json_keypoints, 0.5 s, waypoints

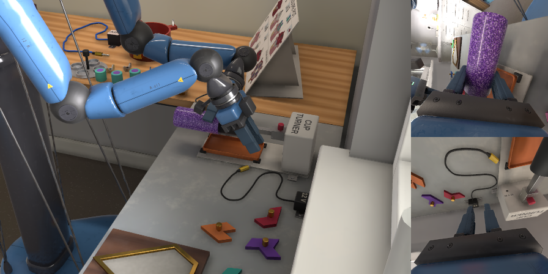R 602 -57 132, 54 0 -84, 1 100 1, 24. L 452 76 79, -18 -85 -49, 1 50 -87, 55. Base. Camera 788 -1021 820, -25 79 -57, 95 30 0
{"right": {"points": [537.0, -57.2, 233.3, 601.8, -78.7, 132.1, 602.1, -34.5, 132.6]}, "left": {"points": [473.5, 177.6, 138.3, 452.2, 94.3, 46.5, 451.1, 56.8, 111.6]}, "base": [0.0, 0.0, 0.000]}

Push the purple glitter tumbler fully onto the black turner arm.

{"right": {"points": [537.2, -57.0, 232.0, 602.8, -78.8, 131.5, 603.0, -34.6, 131.7]}, "left": {"points": [495.9, 178.1, 141.3, 476.0, 92.4, 53.3, 474.8, 59.6, 109.9]}, "base": [-0.5, -0.4, -0.001]}
